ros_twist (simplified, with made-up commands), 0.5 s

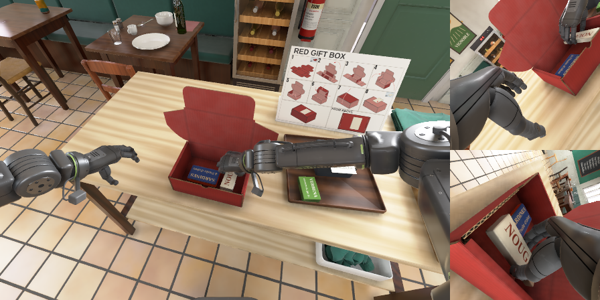R 509 -22 844, 33 -9 -94, 26 96 0, 35, tips 13 15 104, 17 63 105, 4 63 105, -11 59 102, -23 59 92. L 453 273 940, 20 -13 -97, -80 55 -24, 66, tips 13 0 104, 17 -78 105, 4 -79 105, -10 -79 102, -23 -80 90. Base. Head 0 50. Camera 130 1 1417, 64 0 -77, 0 -100 0

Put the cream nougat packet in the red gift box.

right_twist: {linear: {x: -0.002, y: 0.000, z: -0.055}, angular: {x: 0.00, y: 0.01, z: 0.00}}
right_gripper: {position: 0.020}
right_thumb: {thumb_x: 0.000, thumb_y: 0.000, thumb_z: 0.000}
right_index: {index_x: 0.000, index_y: 0.000, index_z: 0.000}
right_middle: {middle_x: 0.000, middle_y: 0.000, middle_z: 0.000}
right_ring: {ring_x: 0.000, ring_y: 0.000, ring_z: 0.000}
right_little: {little_x: 0.000, little_y: 0.000, little_z: 0.000}
left_twist: {linear: {x: 0.000, y: 0.000, z: 0.000}, angular: {x: 0.00, y: 0.00, z: 0.00}}
left_gripper: {position: 0.066}
left_thumb: {thumb_x: 0.000, thumb_y: 0.000, thumb_z: 0.000}
left_index: {index_x: 0.000, index_y: 0.000, index_z: 0.000}
left_middle: {middle_x: 0.000, middle_y: 0.000, middle_z: 0.000}
left_ring: {ring_x: 0.000, ring_y: 0.000, ring_z: 0.000}
left_little: {little_x: 0.000, little_y: 0.000, little_z: 0.000}
cmd_vel: {linear: {x: 0.000, y: 0.000}, angular: {z: 0.000}}
head: {pan: 0.00, tilt: 0.00}
